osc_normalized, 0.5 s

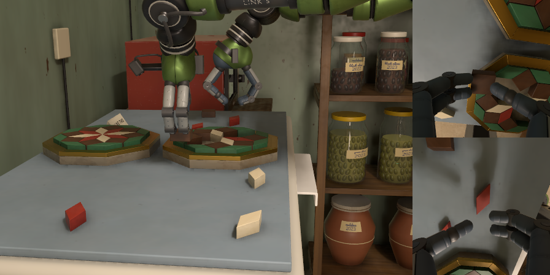R 481 -242 63, 0 0 -100, -98 -21 0, 23, tips 0 -20 129, 12 19 131, -12 19 131. L 543 79 72, 0 1 -100, 4 -100 -1, 24, tips 0 21 129, 12 -20 131, -12 -20 130. Base. Camera 373 928 273, 14 -96 -24, -99 -14 -2

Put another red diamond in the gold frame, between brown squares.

[-0.007, -0.102, -0.082, 0.012, 0.000, -0.099, 0.64, 0.000, 0.000, 0.000, 0.000, 0.000, 0.000, 0.000, 0.000, 0.000, -0.064, -0.138, -0.042, -0.006, -0.005, -0.029, 0.85, 0.000, 0.000, 0.000, 0.000, 0.000, 0.000, 0.000, 0.000, 0.000, 0.000, 0.000, 0.000]
